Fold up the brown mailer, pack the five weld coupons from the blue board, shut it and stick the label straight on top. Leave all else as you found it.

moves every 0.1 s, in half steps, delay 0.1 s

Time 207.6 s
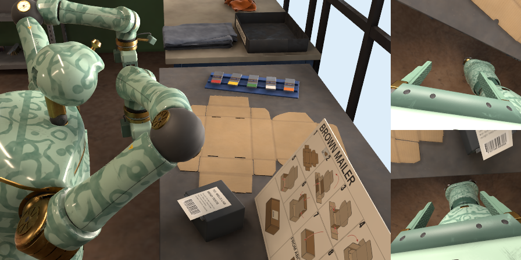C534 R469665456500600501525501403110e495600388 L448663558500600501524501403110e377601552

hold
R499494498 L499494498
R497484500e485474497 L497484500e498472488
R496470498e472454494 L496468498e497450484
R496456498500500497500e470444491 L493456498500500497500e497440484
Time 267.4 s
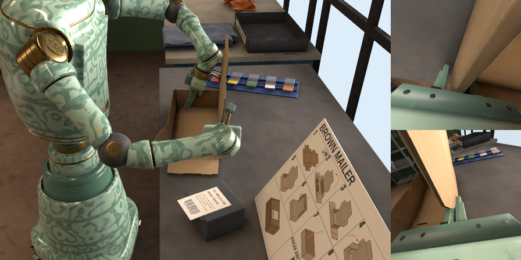C534 R524684525503536593600503495003e451664463 L496699584462592500499499400034e484628645

L496522514521500519500
L495524517525500518500
hold
hold
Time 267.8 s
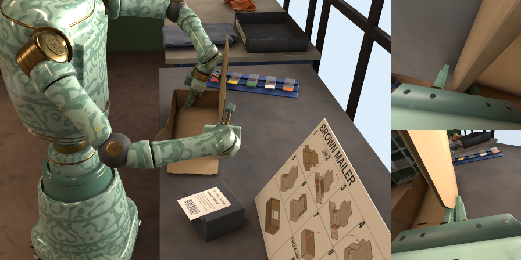C534 R524684525503536593600503495003e451664463 L496699586462592508500509400034e486626642

hold
hold
hold
hold
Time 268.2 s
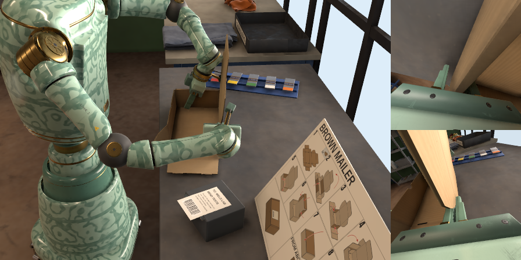C534 R524684525503536593600503495003e451663463 L496699586462592508500509400034e486626642

hold
hold
hold
hold
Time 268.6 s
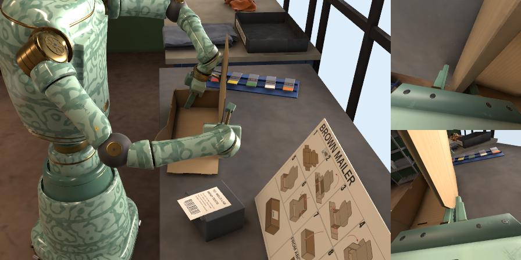C534 R524684525503536593600503495003e451663463 L496699586462592508500509400034e486626642

L495504504495506507500
R503502503498498501527 L497486500486510496500
L495484497486508496500
R497498500497500500500 L495488497492502499466
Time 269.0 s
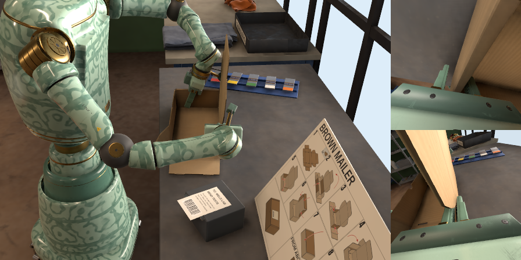C534 R525684525502536593600504496030e451663463 L496697586468595503496502400034e485625647

hold
hold
hold
R497502497499500498516 L498500501500502500500
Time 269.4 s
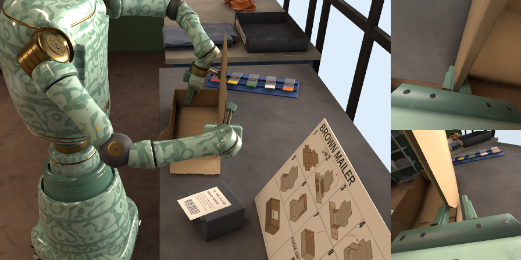C534 R524684525502536593600503496030e451663463 L496697585467595502497501400009e484625647

R489506473496500498500
R480512447495500497531
R476514432493500495500
R471514439491500495500
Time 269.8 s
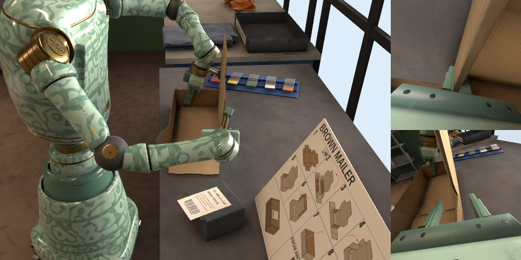C534 R521686515504539592600500496062e447663458 L496697586467595502496500400009e484625647

R450510471483504495500 L500502500
R430506506475508495500
R428506535465512492500 L497502500
R441508551460518489493
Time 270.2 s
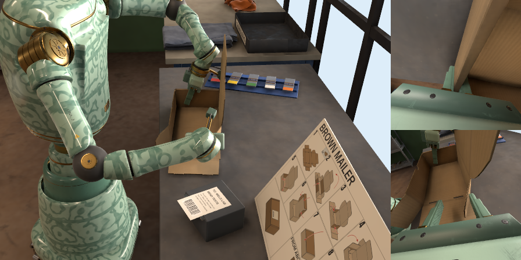C534 R509688514511556582599495490062e434664448 L496697586468595502496501400009e484626647

R462508562455522483500
R483508565450524476477e507514518
R509506565448524470500e533524548
R528506560449522469485e551528569
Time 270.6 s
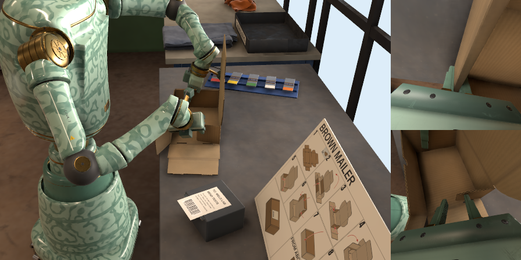C534 R505690527534577554594473479039e434667451 L496697585468595502496501400009e484625647

R543500547454518473500
R555494535461512478486
R561492528465508482500
R549490522469506487500
